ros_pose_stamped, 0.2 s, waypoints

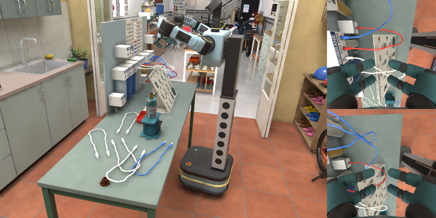R 367 -104 389, 1 -5 -100, -99 -15 0, 22, tips 19 -19 109, 19 19 109, -19 19 109, -19 -19 109. L 426 86 388, 1 -5 -100, -99 -15 0, 22, tips 18 19 109, 19 -19 109, -19 -19 109, -19 19 110. Base. Camera -305 1881 722, 34 -85 -40, -92 -38 3
right_pose: {position: {x: 0.3666, y: -0.1040, z: 0.3891}, orientation: {x: 0.757, y: -0.653, z: 0.021, w: 0.018}}
right_gripper: {position: 0.0220}
right_thumb: {thumb_x: 0.0187, thumb_y: -0.0193, thumb_z: 0.1091}
right_index: {index_x: 0.0186, index_y: 0.0190, index_z: 0.1090}
right_middle: {middle_x: -0.0186, middle_y: 0.0190, middle_z: 0.1092}
right_ring: {ring_x: -0.0186, ring_y: -0.0190, ring_z: 0.1093}
left_pose: {position: {x: 0.4257, y: 0.0860, z: 0.3883}, orientation: {x: 0.758, y: -0.651, z: 0.021, w: 0.015}}
left_gripper: {position: 0.0222}
left_thumb: {thumb_x: 0.0185, thumb_y: 0.0191, thumb_z: 0.1094}
left_index: {index_x: 0.0186, index_y: -0.0193, index_z: 0.1094}
left_middle: {middle_x: -0.0186, middle_y: -0.0195, middle_z: 0.1093}
left_ring: {ring_x: -0.0186, ring_y: 0.0194, ring_z: 0.1095}
base: {forward: 0.0000, left: 0.0000, turn_left: 0.000}

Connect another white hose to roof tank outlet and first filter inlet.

right_pose: {position: {x: 0.3632, y: -0.0995, z: 0.3882}, orientation: {x: 0.769, y: -0.638, z: 0.021, w: 0.017}}
right_gripper: {position: 0.0227}
right_thumb: {thumb_x: 0.0187, thumb_y: -0.0194, thumb_z: 0.1092}
right_index: {index_x: 0.0186, index_y: 0.0189, index_z: 0.1091}
right_middle: {middle_x: -0.0186, middle_y: 0.0197, middle_z: 0.1093}
right_ring: {ring_x: -0.0186, ring_y: -0.0193, ring_z: 0.1094}
left_pose: {position: {x: 0.4236, y: 0.0884, z: 0.3892}, orientation: {x: 0.769, y: -0.639, z: 0.017, w: 0.016}}
left_gripper: {position: 0.0220}
left_thumb: {thumb_x: 0.0184, thumb_y: 0.0189, thumb_z: 0.1093}
left_index: {index_x: 0.0186, index_y: -0.0195, index_z: 0.1096}
left_middle: {middle_x: -0.0186, middle_y: -0.0199, middle_z: 0.1095}
left_ring: {ring_x: -0.0186, ring_y: 0.0193, ring_z: 0.1096}
base: {forward: 0.0001, left: 0.0000, turn_left: 0.000}
